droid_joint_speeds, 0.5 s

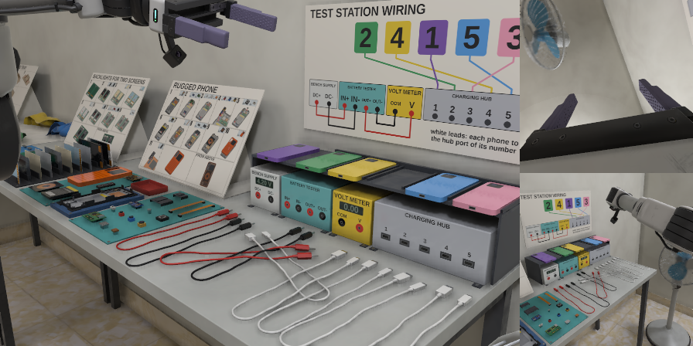R joints -83 106 71 128 3 45 77, 577 -126 412, 0 -96 -27, 99 -4 17, 110. Torso joints 639. Camera -11 -479 407, 84 47 -27, 49 -87 -1

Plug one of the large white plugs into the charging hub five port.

[0.45, -0.04, 0.21, -0.03, -1.04, -0.98, -1.29, 0.00, 0.000]
